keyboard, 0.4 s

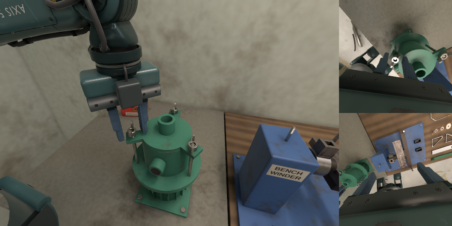R 329 37 206, 0 100 0, 93 0 -36, 110. L -74 192 221, 0 100 1, 88 0 47, 36. Base. Head 21 34. Camera 419, 0 57 82, 100 0 0

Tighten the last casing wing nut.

L> a1 s8 z6
